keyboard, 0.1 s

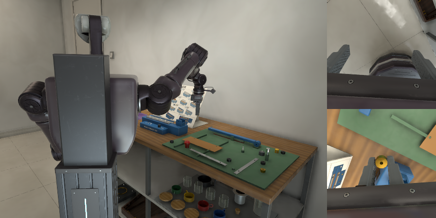R 219 337 1315, 0 100 1, -26 1 -96, 20. L -460 588 1276, -1 100 0, 100 1 7, 110. Base. Camera 1237, 0 23 97, 100 -2 0

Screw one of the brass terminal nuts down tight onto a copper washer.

R> a1 x20 L> a1 B 5 17 0.0
